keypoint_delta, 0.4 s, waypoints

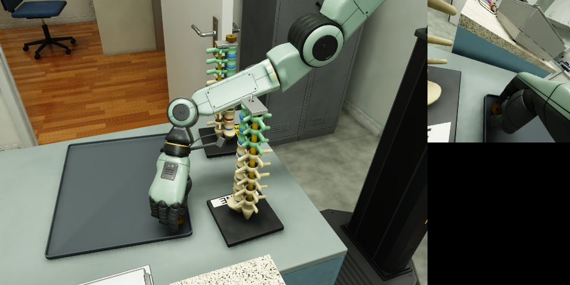R -87 662 562, 0 100 0, -28 0 -96, 14, tips 19 33 149, 20 80 151, 8 52 90, -13 49 80. Base. Camera 686, 0 60 80, 100 0 0

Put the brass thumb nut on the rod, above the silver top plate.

R501503501497501486505501514t501508498i501491499m500500498r500500499 B500500500
